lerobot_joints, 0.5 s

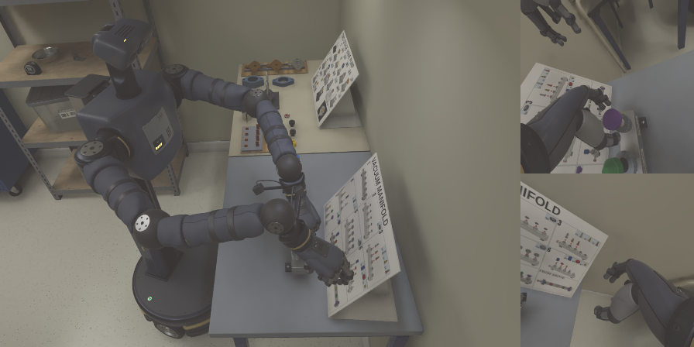R joints 89 32 -64 50 64 -72 13, 756 -310 263, 0 0 -100, 100 3 0, 58, tips 15 11 124, 24 83 125, 6 84 125, -10 40 66, -21 39 60. L joints 88 -4 -93 52 85 -50 10, 646 -149 142, 0 0 -100, -67 75 0, 57, tips 15 -11 124, 24 -82 125, 6 -82 125, -10 -40 63, -21 -40 56. Torso joints 715. Base. Camera 833 -791 1062, -30 65 -69, 93 35 -7
{"right_j1.pos": 88.5, "right_j2.pos": 31.9, "right_j3.pos": -63.8, "right_j4.pos": 49.6, "right_j5.pos": 64.1, "right_j6.pos": -71.9, "right_j7.pos": 12.7, "right_grip.pos": 60, "right_thumb_x.pos": 15.0, "right_thumb_y.pos": 10.8, "right_thumb_z.pos": 123.9, "right_index_x.pos": 23.9, "right_index_y.pos": 83.4, "right_index_z.pos": 125.3, "right_middle_x.pos": 5.9, "right_middle_y.pos": 83.6, "right_middle_z.pos": 125.1, "right_ring_x.pos": -10.1, "right_ring_y.pos": 40.4, "right_ring_z.pos": 66.0, "right_little_x.pos": -21.4, "right_little_y.pos": 38.6, "right_little_z.pos": 59.9, "left_j1.pos": 88.4, "left_j2.pos": -3.6, "left_j3.pos": -93.2, "left_j4.pos": 52.4, "left_j5.pos": 84.6, "left_j6.pos": -50.0, "left_j7.pos": 10.0, "left_grip.pos": 59, "left_thumb_x.pos": 15.5, "left_thumb_y.pos": -10.6, "left_thumb_z.pos": 124.0, "left_index_x.pos": 24.2, "left_index_y.pos": -82.1, "left_index_z.pos": 125.0, "left_middle_x.pos": 6.3, "left_middle_y.pos": -82.2, "left_middle_z.pos": 124.9, "left_ring_x.pos": -9.8, "left_ring_y.pos": -40.4, "left_ring_z.pos": 62.7, "left_little_x.pos": -21.4, "left_little_y.pos": -39.8, "left_little_z.pos": 56.3, "t1.pos": 715.0, "forward.pos": 0.0, "left.pos": 0.0, "turn_left.pos": 0.0}

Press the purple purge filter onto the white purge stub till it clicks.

{"right_j1.pos": 88.5, "right_j2.pos": 32.0, "right_j3.pos": -63.8, "right_j4.pos": 49.7, "right_j5.pos": 64.1, "right_j6.pos": -71.9, "right_j7.pos": 12.8, "right_grip.pos": 60, "right_thumb_x.pos": 15.1, "right_thumb_y.pos": 10.5, "right_thumb_z.pos": 123.9, "right_index_x.pos": 23.9, "right_index_y.pos": 83.6, "right_index_z.pos": 125.3, "right_middle_x.pos": 5.9, "right_middle_y.pos": 83.8, "right_middle_z.pos": 125.1, "right_ring_x.pos": -10.2, "right_ring_y.pos": 40.0, "right_ring_z.pos": 65.5, "right_little_x.pos": -21.2, "right_little_y.pos": 38.6, "right_little_z.pos": 60.0, "left_j1.pos": 89.4, "left_j2.pos": -3.4, "left_j3.pos": -92.6, "left_j4.pos": 53.0, "left_j5.pos": 84.8, "left_j6.pos": -51.1, "left_j7.pos": 10.4, "left_grip.pos": 59, "left_thumb_x.pos": 15.6, "left_thumb_y.pos": -10.4, "left_thumb_z.pos": 124.0, "left_index_x.pos": 24.2, "left_index_y.pos": -82.4, "left_index_z.pos": 125.0, "left_middle_x.pos": 6.2, "left_middle_y.pos": -82.3, "left_middle_z.pos": 124.9, "left_ring_x.pos": -9.8, "left_ring_y.pos": -40.5, "left_ring_z.pos": 65.5, "left_little_x.pos": -21.6, "left_little_y.pos": -39.9, "left_little_z.pos": 59.1, "t1.pos": 715.1, "forward.pos": 0.0, "left.pos": 0.0, "turn_left.pos": 0.0}
